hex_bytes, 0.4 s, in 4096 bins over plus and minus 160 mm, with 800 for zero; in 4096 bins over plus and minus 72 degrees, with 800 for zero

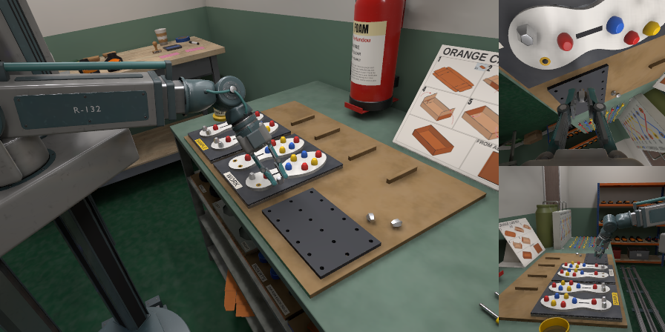R 13 440 630, 42 86 -30, 89 -33 30, 17. Base. Camera 525, -7 54 84, 99 12 0

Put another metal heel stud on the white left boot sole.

A176A07398627075A2FFF800800800
